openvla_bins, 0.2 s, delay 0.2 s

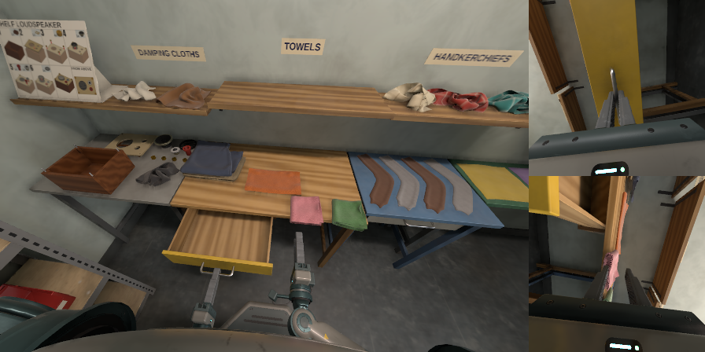R 130 243 680, 10 -66 74, 1 -75 -66, 40. L -192 392 716, 10 -67 73, -1 74 68, 10. Base. Camera 1488, 0 -67 -74

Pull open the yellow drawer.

128 128 128 128 128 128 79 127 134 122 128 128 128 0 128 128 128
